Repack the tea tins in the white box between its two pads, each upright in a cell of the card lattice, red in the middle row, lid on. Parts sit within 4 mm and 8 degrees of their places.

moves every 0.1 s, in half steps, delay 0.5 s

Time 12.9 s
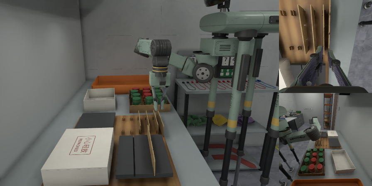C517 R524577456499600498600501504013e510523546

hold
R499520497
R497540497502500501500
R497544497
R498538499
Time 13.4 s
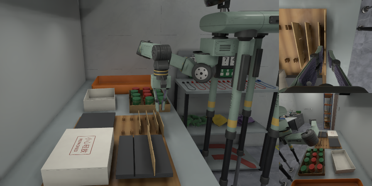C517 R526583466500600499600500504013e513526555

R499520502
hold
R500500500
R502500501499500502487
hold
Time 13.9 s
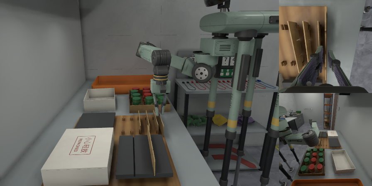C517 R526589465500600501600500504013e512528554

R500500500
hold
hold
hold
hold
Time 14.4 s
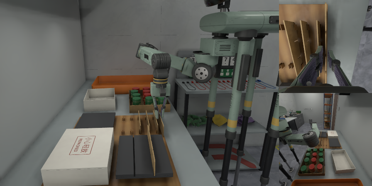C517 R526591465500600500600500504013e511529554

hold
hold
hold
hold
hold
